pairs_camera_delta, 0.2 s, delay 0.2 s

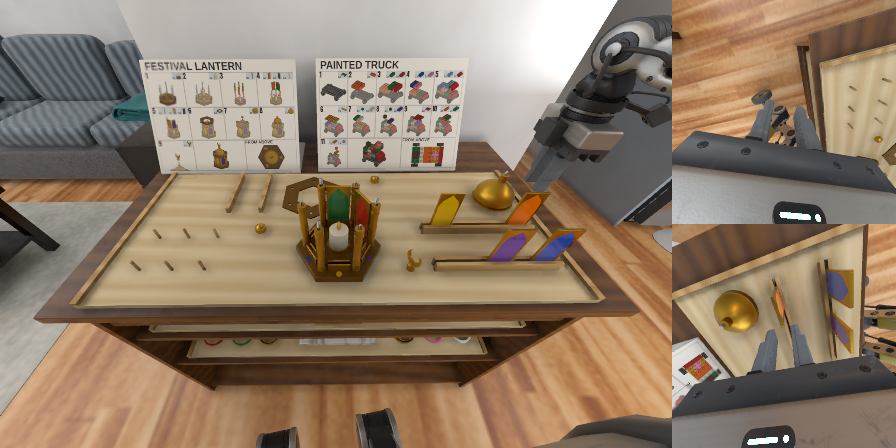R 382 -83 464, -1 70 72, -7 72 -70, 20. L -460 91 239, 0 69 72, 45 -64 62, 30. Base. Head -9 46. Camera 429, 0 -70 -72

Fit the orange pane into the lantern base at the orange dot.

R: position x=+24 y=+0 z=+3 rotation rx=+0.0 ry=-3.0 rz=-3.2 | L: position x=+0 y=+0 z=+0
